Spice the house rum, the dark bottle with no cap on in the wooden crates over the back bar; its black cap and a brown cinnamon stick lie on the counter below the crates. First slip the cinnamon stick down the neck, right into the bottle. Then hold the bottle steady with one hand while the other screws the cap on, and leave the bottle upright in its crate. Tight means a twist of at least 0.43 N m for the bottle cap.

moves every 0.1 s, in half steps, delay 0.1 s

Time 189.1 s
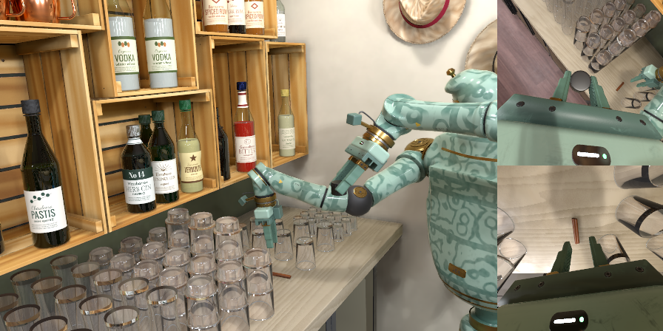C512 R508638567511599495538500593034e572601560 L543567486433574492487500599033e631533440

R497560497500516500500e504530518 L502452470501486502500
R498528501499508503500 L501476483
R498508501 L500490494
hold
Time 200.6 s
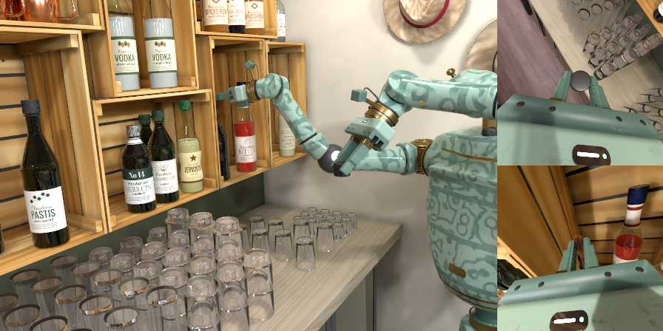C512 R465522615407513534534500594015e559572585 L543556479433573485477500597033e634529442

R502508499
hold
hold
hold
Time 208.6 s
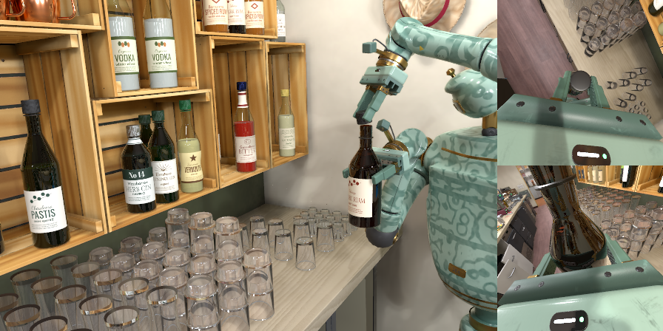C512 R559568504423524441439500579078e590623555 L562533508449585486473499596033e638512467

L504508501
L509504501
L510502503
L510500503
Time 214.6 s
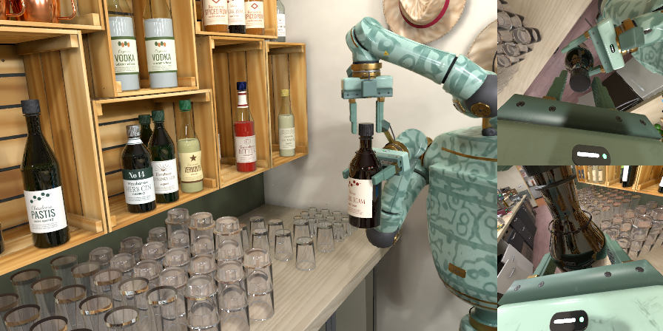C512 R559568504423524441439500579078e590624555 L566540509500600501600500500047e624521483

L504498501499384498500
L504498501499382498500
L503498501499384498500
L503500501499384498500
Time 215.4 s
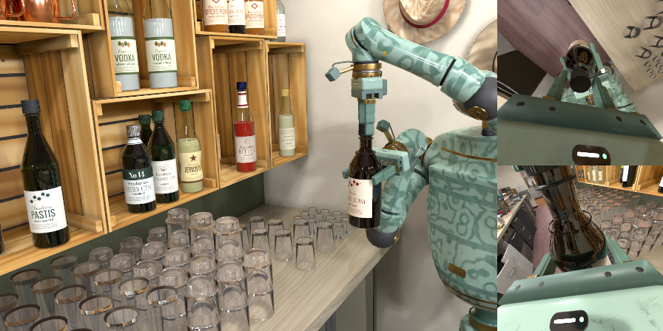C512 R559568504423524441439500579078e590624555 L566540509500600501495499600047e623522483

hold
hold
hold
hold
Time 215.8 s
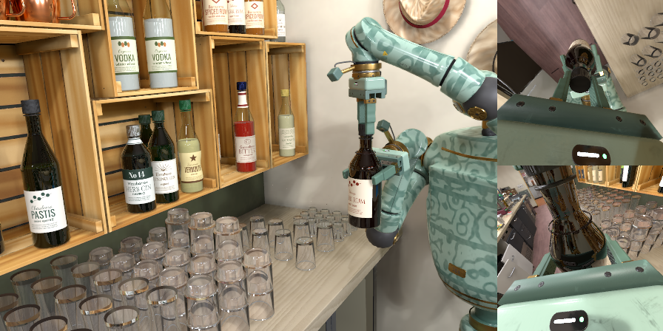C512 R559568504423524441439500579078e590624555 L566541509500600501490499599034e623522483

hold
hold
hold
L505498503
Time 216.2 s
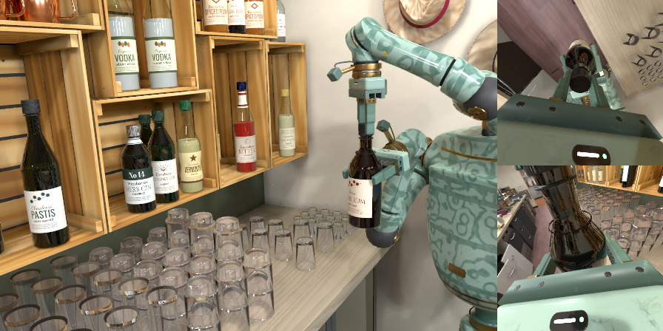C512 R559568504423524441439500579078e590624555 L566541509500600501490499599034e623522483

hold
L505498503
L505498503500500500500
hold
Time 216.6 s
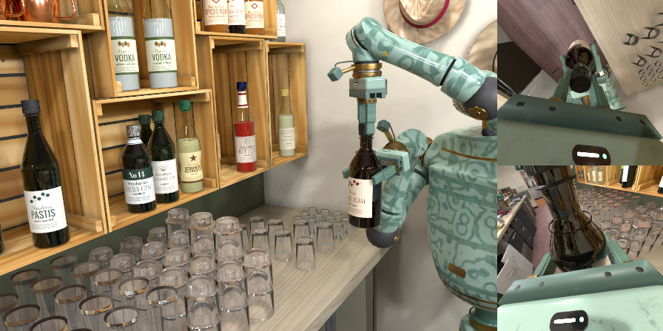C512 R560568504423523441439500579078e590624555 L566540509500600501490499599034e623522482

L505498503500504500500
L504498501500526500500
L503498501500556500500
L503498501500584500500
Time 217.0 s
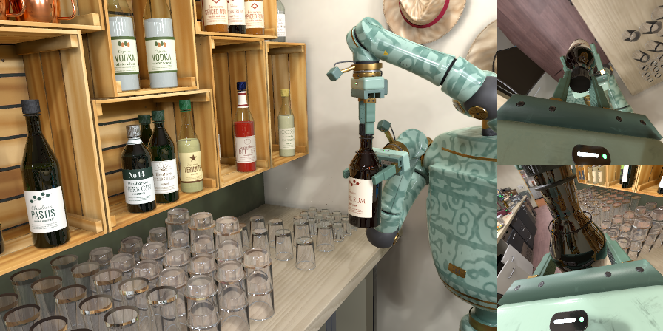C512 R560568504423523441439500579078e590624556 L566540509500600501502499600034e623522482

L503498503501604502500
L505498503503612501500
L505498503503614501500
L503498503504614501500
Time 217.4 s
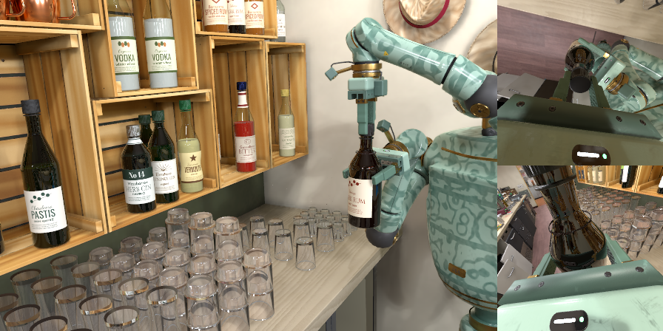C512 R560568505423523441439499579078e590624556 L566541509500600500569500573034e624521483

L504498505504614499500
L504498505504616499500
L506498504504616499500
L506498504504616499500
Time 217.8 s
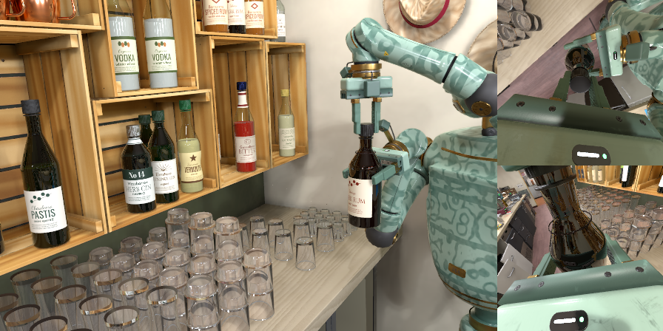C512 R559568505423524441439499579078e590623555 L566541509499600499600501499034e624520484

L505498503504614499500
L505498503504614499500
L505498503504614499500
L508498504502614499500
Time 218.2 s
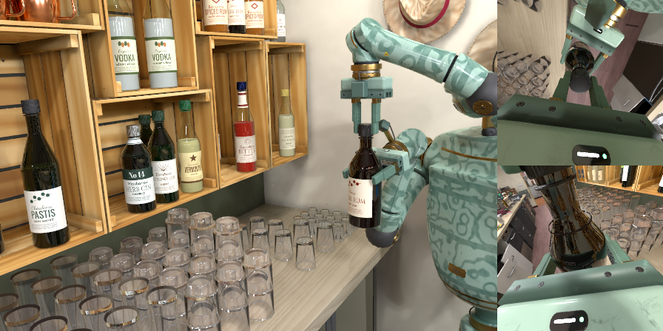C512 R559568504423524441439500579078e590623555 L566541509499600500568500426034e625520484

L508498504502616499500
L506498504502616499500
L505498503504614499500
L505498503504614499500
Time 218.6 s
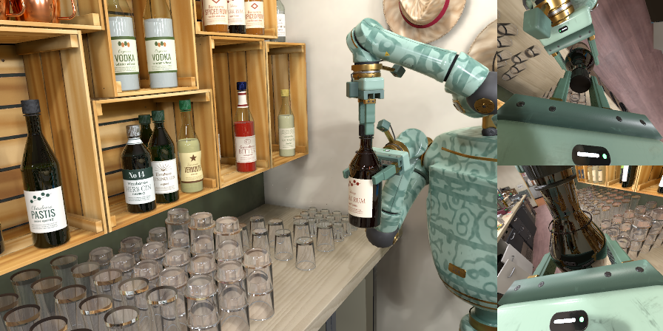C512 R560568505423524441439500579078e590624555 L566541509499600499492499400034e625519484

L505498503504612499500
L506498504504594499500
L506498504504572499500
L506498504503560497500
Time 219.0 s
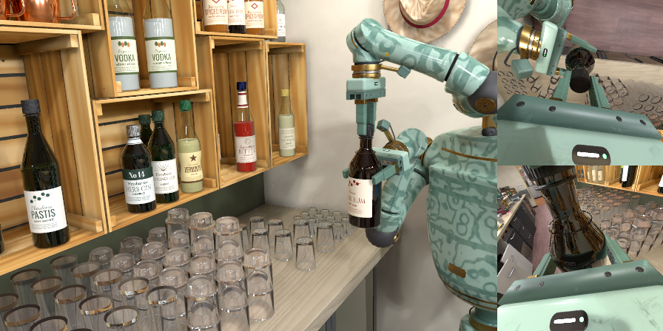C512 R560568505423524441439500579078e590623555 L566541509499600499428498430034e626519484

L506498504503558497500
L508498504503558497500
L508498504504558499500
L507498502505560496500
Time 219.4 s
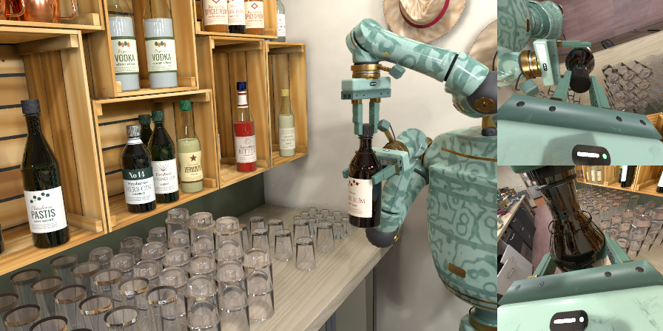C512 R559568505422524442440500580078e590623555 L566541509499600499407498464034e626519484

L507500502503560497500
R503494501500500500500 L503498501499482503500
hold
R503494503
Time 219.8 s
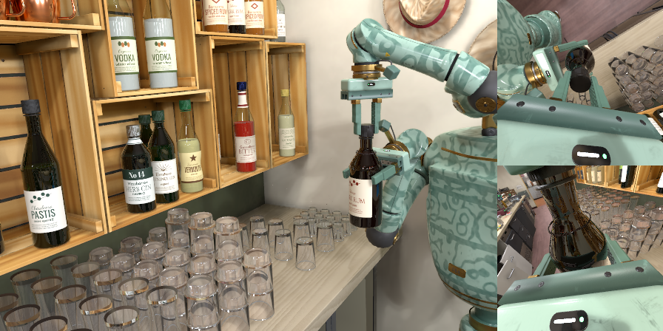C512 R560568504423523441439499579077e590624555 L566541509499600499403499475034e626519484

hold
L500498500500494500500
L500498500500494500522
hold
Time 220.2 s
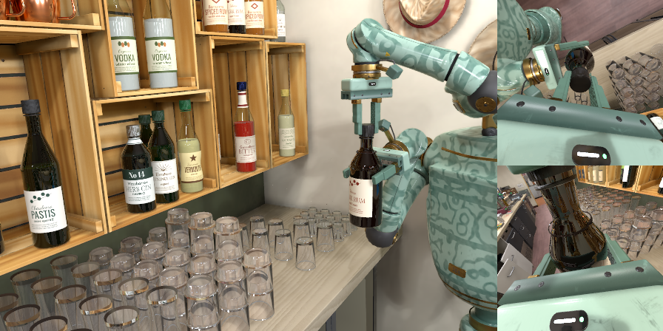C512 R560568504423524441439499579077e590623555 L566541509499600499404499473036e626519484

hold
hold
L503492501502498506500
L503478501504500513500
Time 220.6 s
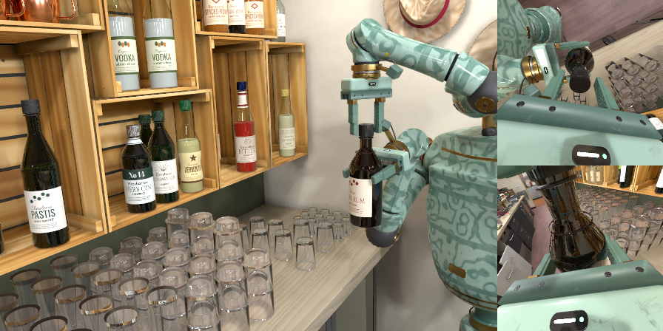C512 R559568505422524442441500580077e590623555 L566541509499600499404498471056e626519484

R496494514500504500500 L504464494508500523500
R484494539500510500500 L512452485513500533500
R468494568500518500500e475500527 L521452474515500537500
R452494590497526499500e469500540 L533464459513500532500
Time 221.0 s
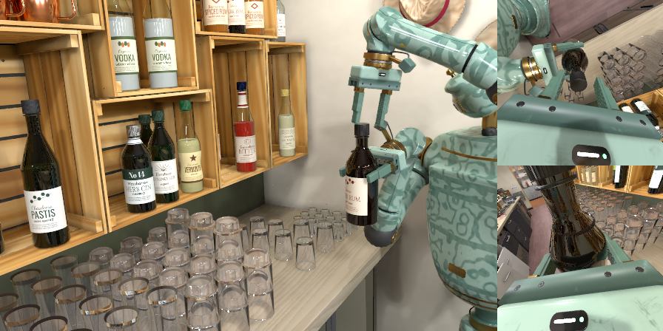C512 R557568510419524446444500583077e589623556 L567534507480598506406483470056e631515474

R442490604497530499500e467498541 L536478456510500524500
R437486606499528498500e469498538 L531486462508500516500
R431482603500526500500e485500518 L521492476504500511500
R428480600498522501500e489500516
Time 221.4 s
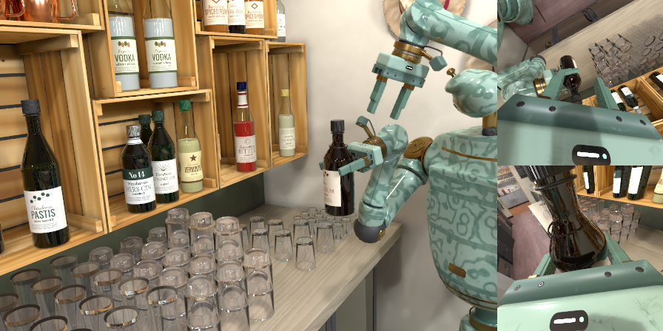C512 R545567530411525462461501592077e583623564 L573529499464593513410470469056e641515454

R428480598500520500500e477496527
R428478600500522500500e470488536
R428478600500522500500e469488540
R430476598501520502500e473486539 L504498499
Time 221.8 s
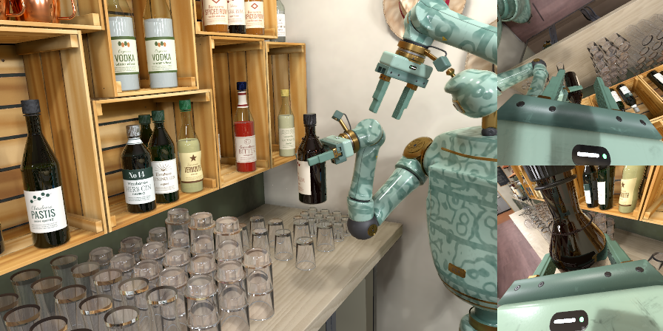C512 R529564551406524476475501597077e579622570 L573529498463592513410469469056e643515452

R431476595501520502500e475484534
R431476597500520500500e475482532
R431478597500520500500e474480530
R431478597500520500500e475478527
